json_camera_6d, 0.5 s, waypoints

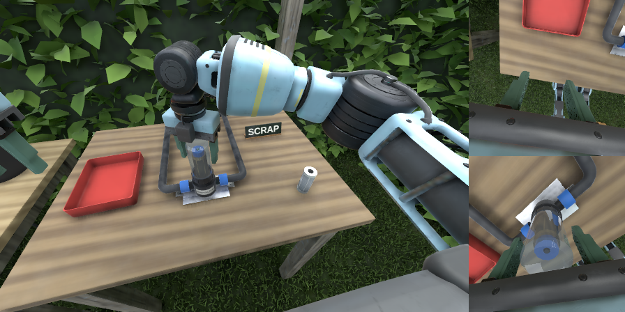R -90 -2 438, 0 72 69, 96 18 -19, 72. L -356 19 277, 0 72 69, 98 -12 13, 52. Base. Camera 452, 0 -72 -69
{"right": {"position": [-0.090, -0.002, 0.438], "rotation": [0.262, -0.671, 0.694, 0.965, 0.180, -0.190], "gripper": 0.072}, "left": {"position": [-0.356, 0.019, 0.277], "rotation": [-0.179, -0.679, 0.712, 0.984, -0.122, 0.132], "gripper": 0.052}, "base": [0.000, 0.000, 0.000]}

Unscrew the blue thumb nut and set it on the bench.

{"right": {"position": [-0.090, -0.003, 0.438], "rotation": [0.654, -0.526, 0.543, 0.756, 0.454, -0.471], "gripper": 0.018}, "left": {"position": [-0.356, 0.018, 0.277], "rotation": [-0.179, -0.679, 0.712, 0.984, -0.122, 0.132], "gripper": 0.052}, "base": [0.000, 0.000, 0.000]}
